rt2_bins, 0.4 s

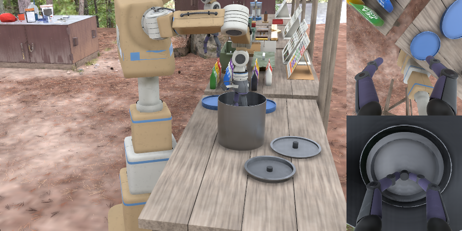R 343 -314 121, 0 -6 -100, -9 99 -6, 16, tips 0 -16 146, 0 16 146. L 389 278 253, 0 0 -100, 35 -94 0, 99, tips 0 58 146, 0 -57 147. Base. Camera -199 -1787 722, 16 92 -36, 98 -19 -3

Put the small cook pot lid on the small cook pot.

0 128 127 123 136 128 129 253 128 129 127 128 126 128 128 128 128 128 128 128 55 128 128 128 128 128 128 128 128 128
